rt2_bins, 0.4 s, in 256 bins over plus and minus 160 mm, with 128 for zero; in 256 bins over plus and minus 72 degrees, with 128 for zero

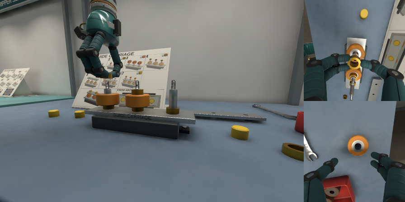R 603 -449 60, -1 1 -100, -7 -100 0, 79, tips 0 -49 145, 12 48 146, -12 48 147. L 424 217 120, -4 0 -100, 100 2 -4, 20, tips 0 21 129, 12 -17 131, -12 -17 131. Base. Camera 183 26 102, 95 27 -14, 28 -96 0

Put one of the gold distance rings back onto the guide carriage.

0 146 115 123 128 129 128 94 128 128 128 128 128 128 128 128 128 128 128 128 128 128 128 244 128 128 128 128 128 128 128 128 128 128 128 128
